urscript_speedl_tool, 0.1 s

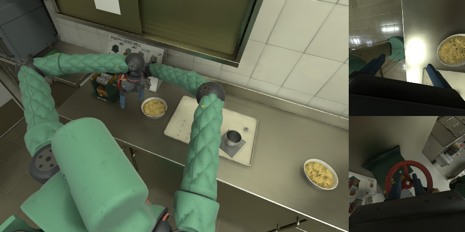R -273 837 914, -86 50 -7, -17 -42 -89, 29. L -181 735 663, -15 96 -25, 61 29 74, 110. Base. Camera 999, 4 79 62, 100 -5 0

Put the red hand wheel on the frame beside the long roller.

speedl(in_tool([-0.020, -0.003, 0.068, 0.02, -0.20, 0.72]), a=5) # right
rq_move(255) # right
speedl(in_tool([0.000, 0.000, 0.000, 0.00, 0.00, 0.00]), a=5) # left
rq_move(0) # left
set_base([0.000, 0.000, 0.00])
